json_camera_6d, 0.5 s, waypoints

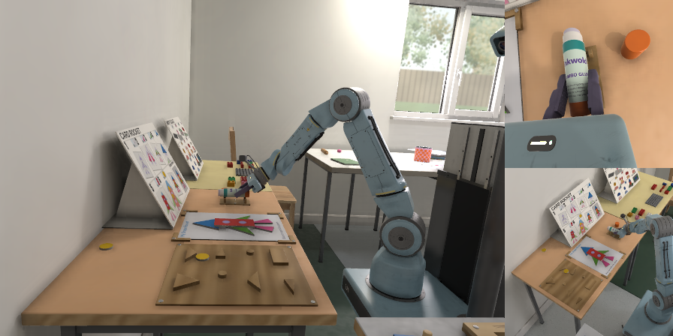R -54 87 1195, -83 56 5, -8 -20 98, 29. Base. Camera 349, 6 -98 -19
{"arm": {"position": [-0.054, 0.087, 1.195], "rotation": [-0.554, -0.806, -0.208, -0.076, -0.201, 0.977], "gripper": 0.029}, "base": [0.000, 0.000, 0.000]}

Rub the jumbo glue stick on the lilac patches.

{"arm": {"position": [-0.042, 0.047, 1.130], "rotation": [-0.426, -0.512, -0.746, -0.442, -0.602, 0.665], "gripper": 0.000}, "base": [0.000, 0.000, 0.000]}
